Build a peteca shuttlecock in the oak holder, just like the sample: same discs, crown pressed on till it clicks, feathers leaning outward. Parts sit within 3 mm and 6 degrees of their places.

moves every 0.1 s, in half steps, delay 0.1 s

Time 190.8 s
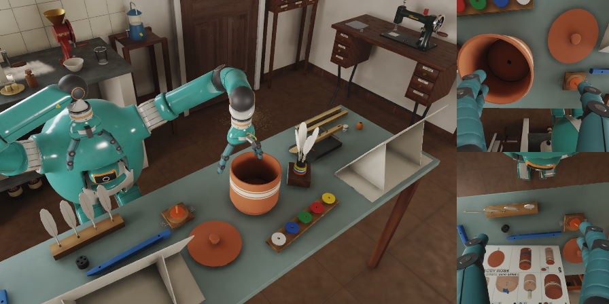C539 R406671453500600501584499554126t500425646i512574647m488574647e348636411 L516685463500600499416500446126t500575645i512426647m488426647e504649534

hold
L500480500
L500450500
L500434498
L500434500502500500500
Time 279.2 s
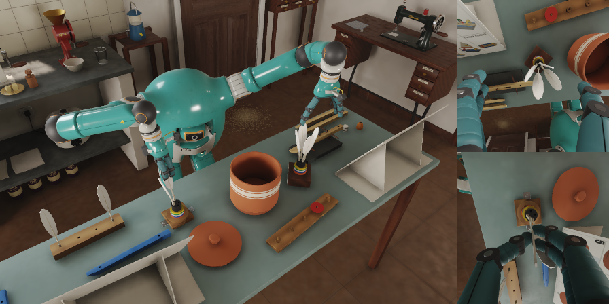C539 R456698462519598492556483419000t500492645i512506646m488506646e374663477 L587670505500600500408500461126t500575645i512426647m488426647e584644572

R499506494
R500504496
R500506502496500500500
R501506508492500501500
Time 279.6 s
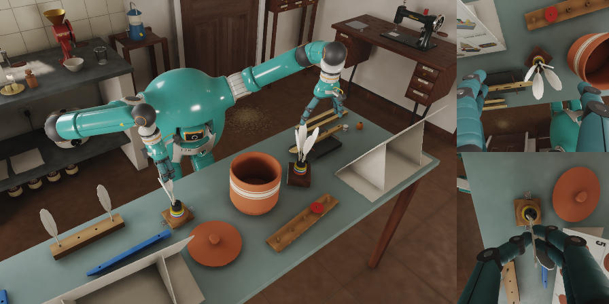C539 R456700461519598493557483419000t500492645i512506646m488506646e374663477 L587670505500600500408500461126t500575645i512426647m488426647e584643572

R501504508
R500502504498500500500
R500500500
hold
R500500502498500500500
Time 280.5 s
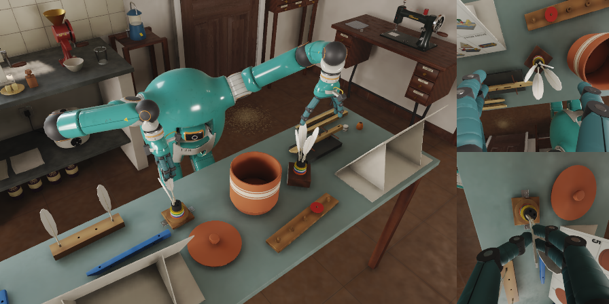C539 R456701464518597481557475422000t500492645i512506646m488507646e373662478 L587670505500600500408500461126t500575645i512426647m488426647e584643572

R503514508
R500514502498500500500
hold
hold
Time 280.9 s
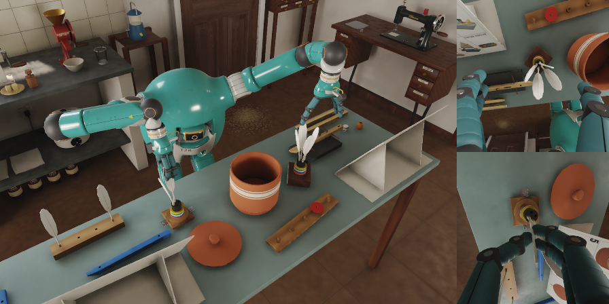C539 R456704466517595475557470423000t500492645i512506646m488507646e373662478 L587670505500600500408500461126t500575645i512426647m488426647e584643572

hold
Rt500504498i500497499m500496498
Rt500501500i500499500m500499500
Rt500498500i500502500m500502500
Rt500497500i500503500m500503500
Rt500496500i500504500m500504500
Rt500495500i500506500m500506500
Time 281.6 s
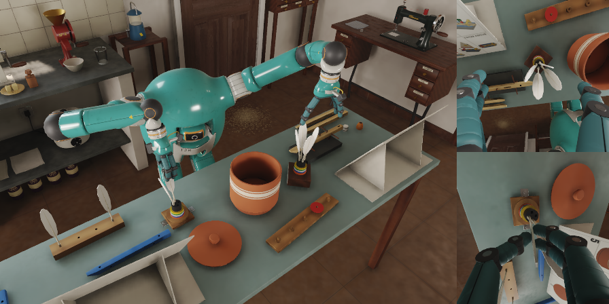C539 R456704466517595475557470423002t500490645i512508646m488508646e373662478 L587670505500600500408500461126t500575645i512426647m488426647e584643572

hold
Ri500504500
hold
Rt500499500m500501500
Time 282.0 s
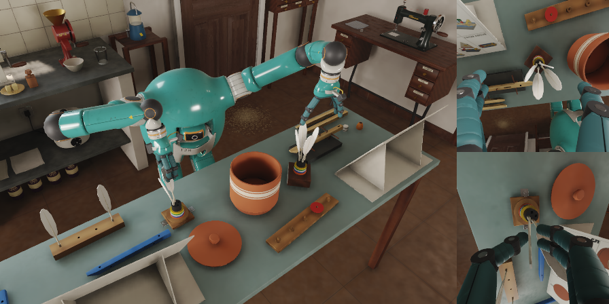C539 R456704466517595475557470423012t500485645i512514646m488514646e373662478 L587670505500600500408500461126t500575645i512426647m488426647e584643572

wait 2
R497474506
R491446511t500497500i500503500m500503500
R487430515
R483430514
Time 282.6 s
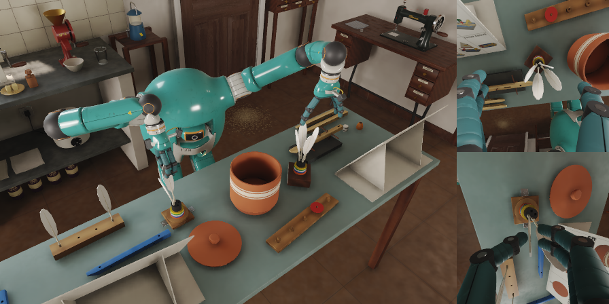C539 R455698468517595475557470423015t500484645i512515646m488515646e373660479 L587670505500600500408500461126t500575645i512426647m488426647e584643572

R466450505
R445476495502500502500
R420498488
R404512481502502502500
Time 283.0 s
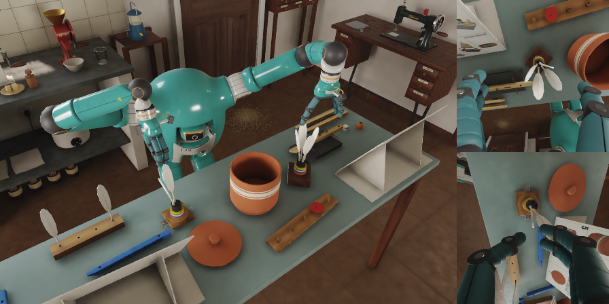C539 R448687469517595475557470423019t500481645i512518646m488517646e368659483 L587670505500600500408500461126t500575645i512426647m488426647e584643572

R397516478502502502500
R397516478502500504500
R399516478502500504500
R397516478504502502500
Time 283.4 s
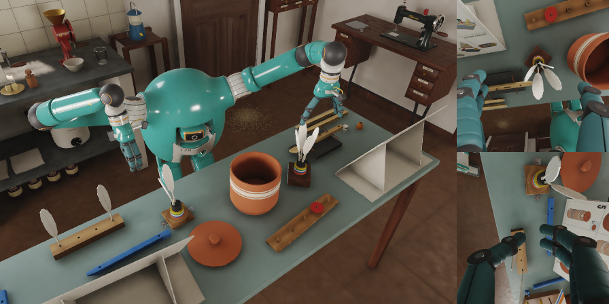C539 R426690464516596477557472423019t500481645i512518646m488517646e351664497 L587670505500600500408500461126t500575645i512426647m488426647e584643572

R398516480504502502500e455520571
R406518479e464520562
R432524482500500502500e478514542
R462530486
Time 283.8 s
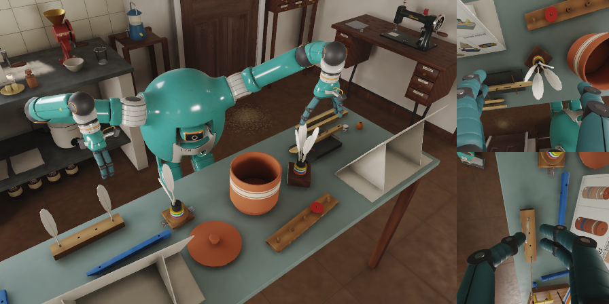C539 R407694460516596479556474422019t500481645i512518646m488517646e341669512 L587670505500600500408500461126t500575645i512426647m488426647e584644572

R483522492500500502500
hold
hold
hold
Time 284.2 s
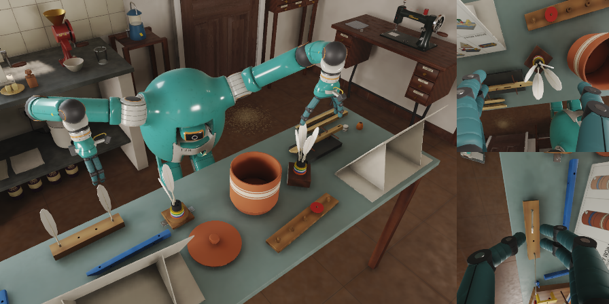C539 R399699458515597479557474422019t500481645i512518646m488517646e339670516 L587670505500600500408500461126t500575645i512426647m488426647e584644572

R506520495
R509542491502500498500
R509554489
R509554489t500503500i500497500m500497500
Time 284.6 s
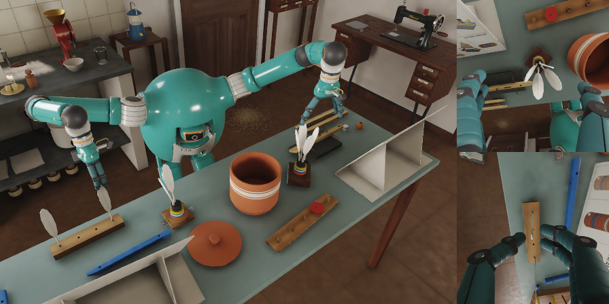C539 R401704456516597480556475421019t500481645i512518646m488517646e339670516 L587670505500600500408500461126t500575645i512426647m488426647e584644572

R509554489t500502500i500498500m500498500
R507550491t500502500i500497500m500497500
R505530493t500502499i500498499
R502510498t500506498i500495498m500495498
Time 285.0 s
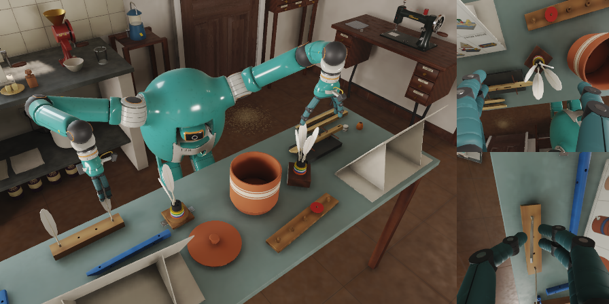C539 R402716454516597480556475421015t500483645i512515646m488515646e339669516 L587670505500600500408500461126t500575645i512426647m488426647e584644572

Rt500501500i500499500m500499500
Rt500503499i500497499m500497499
Rt500501501i500498501m500498501
Rt500502501i500497501m500497501
Rm500497501
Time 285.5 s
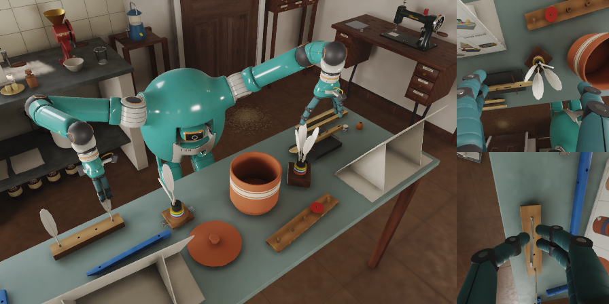C539 R402716454516597480556474421008t500487644i512512645m488512646e339669516 L587670505500600500408500461126t500575645i512426647m488426647e584644572

Rt500503501i500496501m500496501
Rt500504500i500495500m500495500
Rt500504500i500495500m500495500
Ri500496499
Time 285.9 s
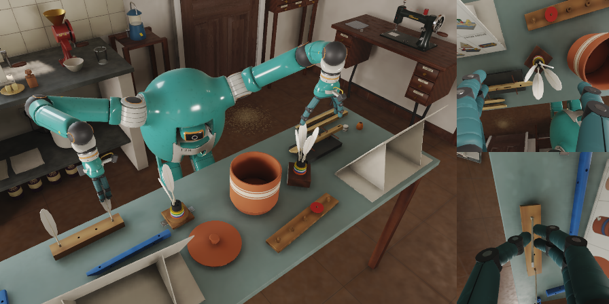C539 R402716454516597480556474421002t500490645i512508647m488508647e339669516 L587670505500600500408500461126t500575645i512426647m488426647e584644572

Rt500504498m500497498
Rt500508496i500495497m500494497
Rt500511495i500492496m500492496
Rt500510495
Rm500491496
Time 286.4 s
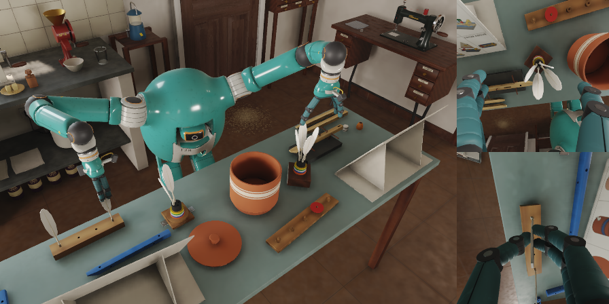C539 R402716454516597480556474421000t500491645i512506646m488507647e339669516 L587670505500600500408500461126t500575645i512426647m488426647e584644572

hold
hold
R500478500
R502456500
R510442497502506500500
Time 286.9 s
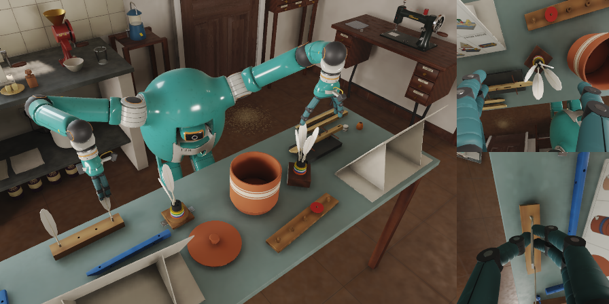C539 R402713454516597480556474421000t500492645i512506646m488507647e339669516 L587670505500600500408500461126t500575645i512426647m488426647e584644572

R521438492504514500500
R548442481508534497500
R572450473510552495500
R587458469509560493500
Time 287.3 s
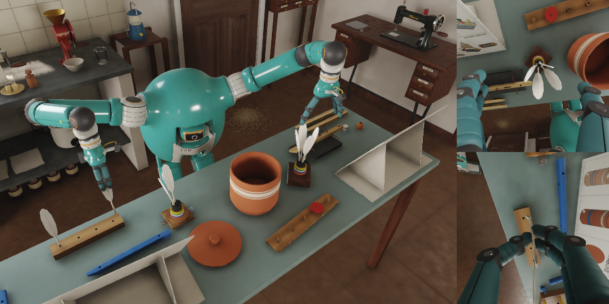C539 R410700452514597481540477411000t500492645i512506646m488507647e343667507 L587670505500600500408500461126t500575645i512426647m488426647e584643572

R596464473507560491500e572480415
R598472476505558489500
R598474478503556488500
R599480482502554484500
